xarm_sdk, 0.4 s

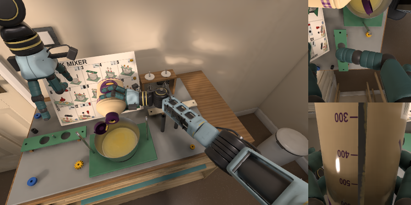R 514 195 1055, -6 100 -1, -4 -1 -100, 61, tips 18 -37 130, 19 40 131, -19 38 131, -19 -36 131. L 410 269 1198, -8 -2 -100, -96 -27 8, 39, tips 19 -20 109, 19 -75 127, -19 -75 127, -19 76 127. Base. Head 0 50. Camera 132 2 1500, 64 0 -77, 0 -100 0
right.set_servo_cartesian([513.9, 194.6, 1054.8, -90.4, 2.3, 3.2])
right.set_gripper_position(465)
right.move_thumb(18.4, -37.2, 130.3)
right.move_index(18.6, 40.1, 131.2)
right.move_middle(-18.6, 37.5, 130.9)
right.move_ring(-18.6, -36.0, 130.9)
left.set_servo_cartesian([409.7, 268.8, 1198.0, 175.5, 0.1, -74.0])
left.set_gripper_position(295)
left.move_thumb(18.5, -20.1, 108.5)
left.move_index(18.6, -75.1, 127.2)
left.move_middle(-18.6, -75.3, 126.7)
left.move_ring(-18.6, 75.5, 126.9)
base.move(0.0, 0.0, 0.0)
head.move(0.1, 50.0)

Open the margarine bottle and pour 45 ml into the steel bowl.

right.set_servo_cartesian([511.2, 193.7, 1054.0, -92.8, 12.8, 2.9])
right.set_gripper_position(351)
right.move_thumb(18.1, -13.5, 125.3)
right.move_index(18.6, 3.4, 121.4)
right.move_middle(-18.6, 1.6, 120.9)
right.move_ring(-18.6, -1.3, 120.9)
left.set_servo_cartesian([409.5, 268.9, 1198.1, 175.5, 0.2, -74.0])
left.set_gripper_position(299)
left.move_thumb(18.5, -20.0, 108.5)
left.move_index(18.6, -75.5, 127.2)
left.move_middle(-18.6, -75.1, 127.0)
base.move(-0.1, 0.0, 0.0)
